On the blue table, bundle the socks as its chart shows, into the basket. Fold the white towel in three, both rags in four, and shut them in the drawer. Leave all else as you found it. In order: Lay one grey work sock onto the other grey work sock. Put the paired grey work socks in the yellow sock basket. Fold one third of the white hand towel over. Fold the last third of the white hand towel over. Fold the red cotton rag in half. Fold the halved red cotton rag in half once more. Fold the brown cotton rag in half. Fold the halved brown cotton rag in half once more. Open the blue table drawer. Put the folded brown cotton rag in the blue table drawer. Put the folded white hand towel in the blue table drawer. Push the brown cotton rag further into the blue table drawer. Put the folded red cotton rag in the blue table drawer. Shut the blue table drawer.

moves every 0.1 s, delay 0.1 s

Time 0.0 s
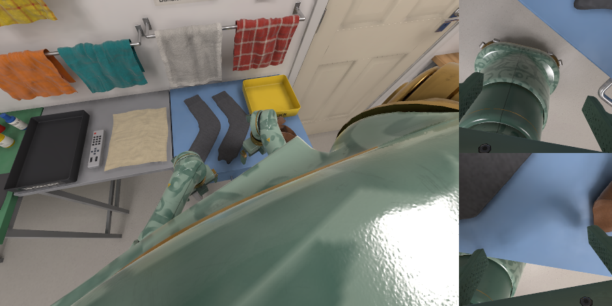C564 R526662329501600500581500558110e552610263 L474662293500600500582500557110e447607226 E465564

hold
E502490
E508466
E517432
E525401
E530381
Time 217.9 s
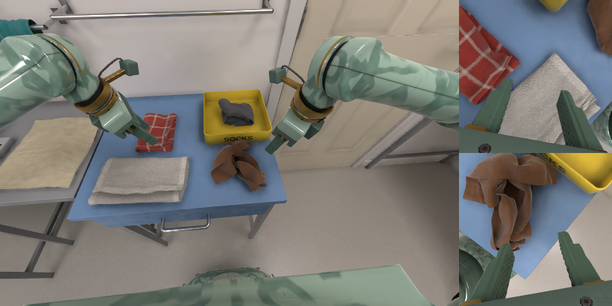C555 R528586320478597515557500582050e609546296 L449585325527594520557500418050e379553271 E495555

R504499500500494499500 L505503498499493500500
R507499501500491499500 L509505497499488500500
R509499501500489499500 L511506496499485501500
R509500501500487498500 L513507495499483501500
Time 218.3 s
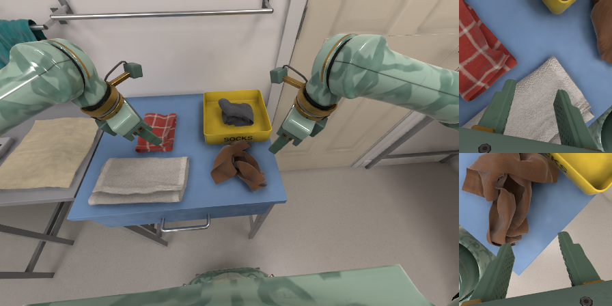C555 R531586320478597512547500588050e611546294 L452588324524595522569500428043e380553273 E495555

R510500501500485498500 L514508495498482501500
R510499502499485498500 L515508495498482501500
R510499502500485498500 L516507495498481501500
R509499503500485498500 L516507494499481500500
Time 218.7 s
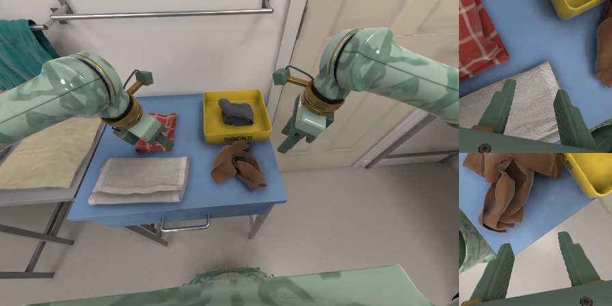C555 R534586321479597507529500596050e612546293 L457591322517595525584500446043e383553276 E495555

R508500503500485498500 L516507494499481500500
R508500503500485498500 L516507495498481501500
R508500503500485498500 L517507495498481501500
R507500503499486498500 L517506495498481501500
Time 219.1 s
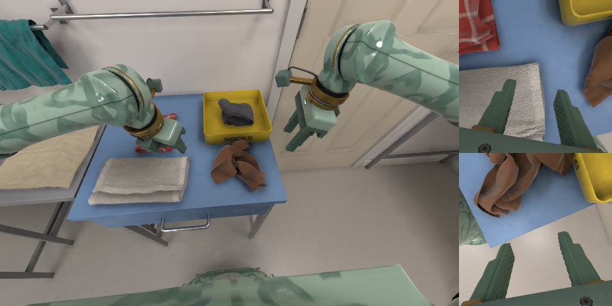C555 R538586322480598502505499600050e613547292 L465594320507596527597500474043e392551285 E495555

R506499503500485497488 L517506494498481500500
R506499503501484498500 L519505494498481500500
R506500504501483498500 L521505494498481499500e525496516
R507502504501483498500 L524504494498481499500e528496516
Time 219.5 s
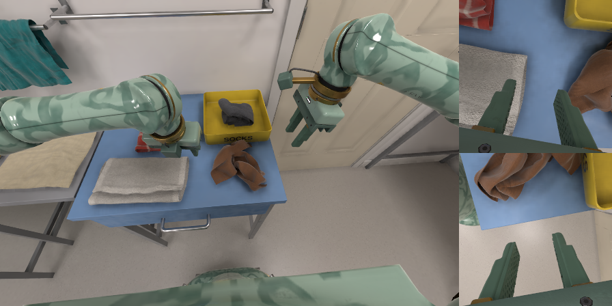C555 R541586324483599498485499599038e613547292 L471596318500597525600500498043e399548290 E495555

R506503505501482497500 L526504493498482499500
R506503505501482497500 L527503493499482499500
R506502506501482498500 L527503493498481499500
R505502507501483498500 L525503494498481499500
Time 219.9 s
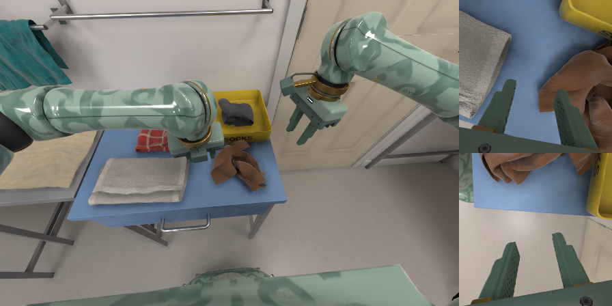C555 R543587326488599495460500591038e611548293 L482598315495597523597499525043e411546297 E495555

R504502507502483498500 L522504495498481499500
R503502507502482498500 L517505496498481499500
R503502508502482498500 L513506496498482499500
R501501509502482498500 L508508497499483499500e512502502
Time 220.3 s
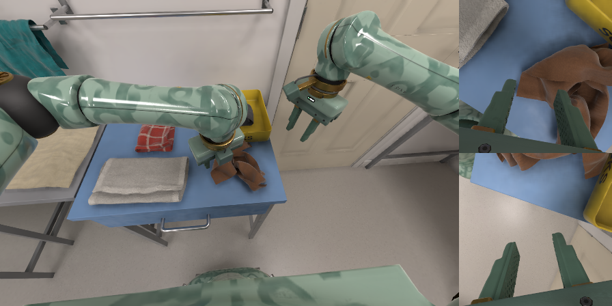C555 R545588329491599494437499578038e610549295 L490600314490598517586500551043e423542301 E495555

R500500509502482497500e490506506 L503510498499485499500
R500499510502483497500 L500513498499487499500
R500500510503485498500 L500515499499489499500e504494502
R500500509503488498500 L501514499499492499500e504485502
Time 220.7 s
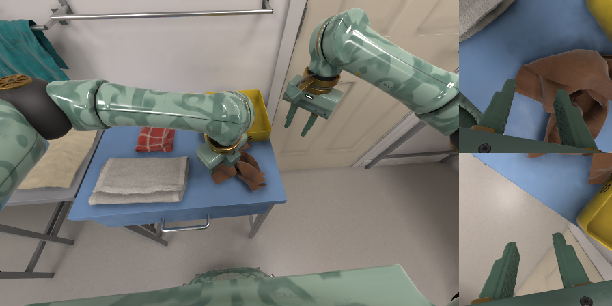C555 R545589333496600495420500559038e606551297 L492606313487598513573500568043e427543302 E495555

R500500507502490499500 L501510500500494499500e505483502
Le503490501
L499501499
hold
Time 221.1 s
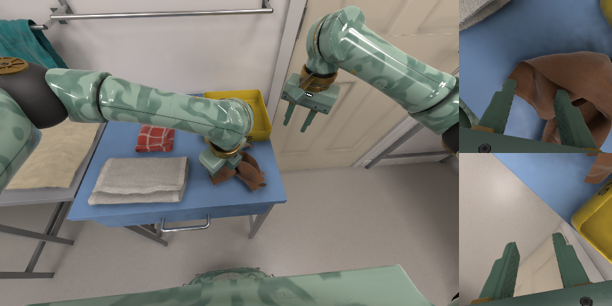C555 R545589336498600497413500550038e604552298 L492609313487598512568500573043e429537302 E495555

hold
hold
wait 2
L500502499
L500505499
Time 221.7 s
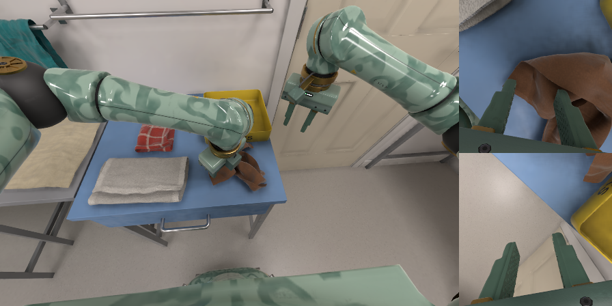C555 R545589336498600497413500550038e604552298 L492609313487598512568500573043e429537302 E495555

L500508499
L499510500
L499512499
L499512499
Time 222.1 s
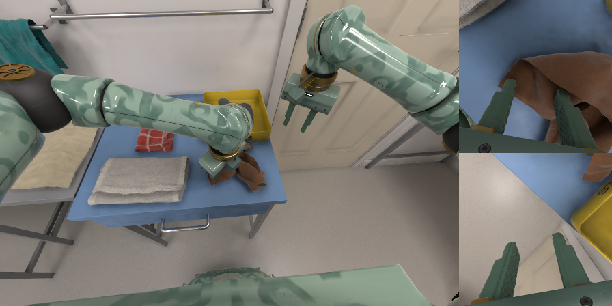C555 R545589336498600497413500550038e604552298 L492613313487598512568500573043e429539302 E495555

L500511499
L500511499
L500509499
L500506500
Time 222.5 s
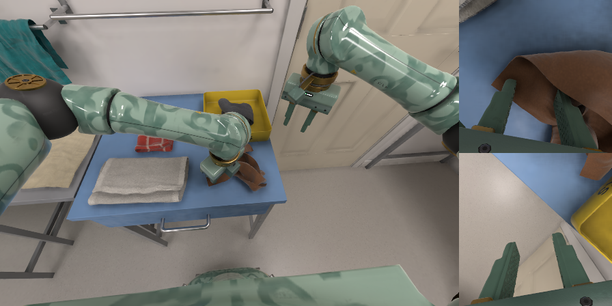C555 R545589336498600497413500550038e604552298 L491618313487598512568500573043e429543302 E495555

L500503499
hold
hold
L499503499499500501492
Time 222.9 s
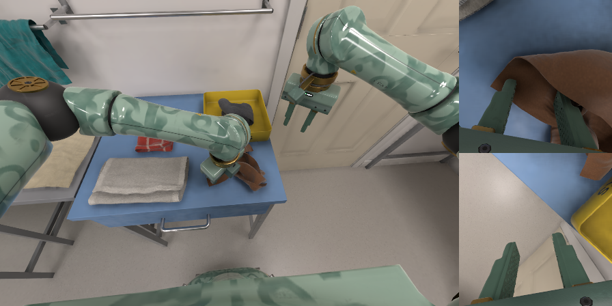C555 R545589336498600497413500550038e604552298 L492618313488598513568499573043e429544302 E495555

hold
hold
hold
L499503499500500500495
hold
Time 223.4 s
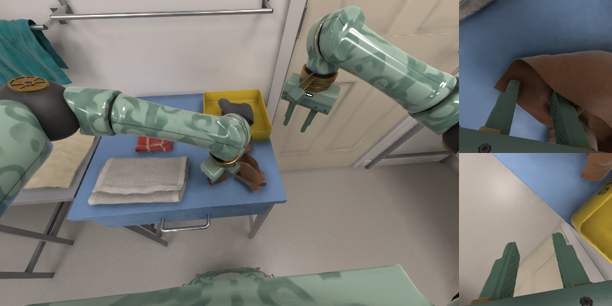C555 R545589336498600497413500550038e604552298 L492618313487598512568500573035e429544302 E495555

L499503499499500501492
hold
L499503499499500501495
hold
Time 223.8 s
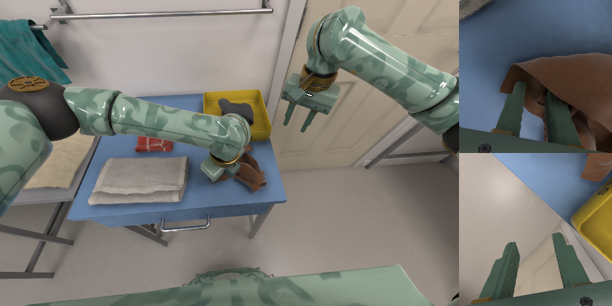C555 R545589336498600497413500550038e604552298 L492618313487598512568499573023e429544302 E495555

L499503499499500500493
hold
L499503498500500501496
L499503498500500501500
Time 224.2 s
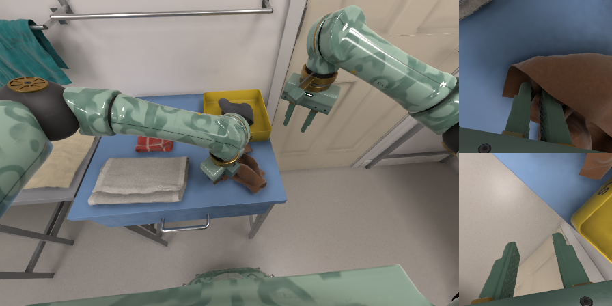C555 R545589336498600497413500550038e604552298 L492618313488599512568499573012e429544302 E495555

L499503499499500501495
hold
hold
hold
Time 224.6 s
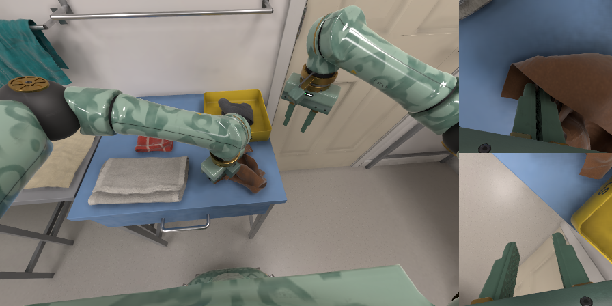C555 R545589336498600497413500550038e604552298 L492618313487598512568500573003e429544302 E495555

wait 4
R495502502501497499500 L499500497500503501500
R489504503501493499500 L498496495501507501500
R484507505501489499500 L498491494502512501500
R481508505502487499500 L499487494502515502500
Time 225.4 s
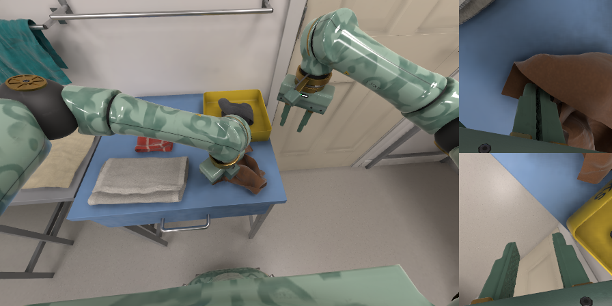C555 R542590337499600498410500544038e602553299 L491617312487598514573500568003e429543302 E495555

R480509505502486500500 L500488495502517502500
R481509504502486500500 L499490496503518502500
R482509503501488500500 L499493497504519501500
R483508502501491500500 L499495498504519501500e491505498
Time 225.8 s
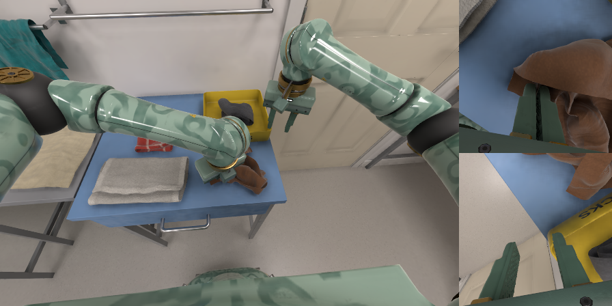C555 R534594339500600499403500525038e594557302 L491613310489597521588499548003e427540302 E495555

R485508501501494500500 L499497499504519501500
R485508501501494500500 L498497499504519500500
R485507501500494500500 L499497499504519500500
R486506500500494500500 L498497499504519500500
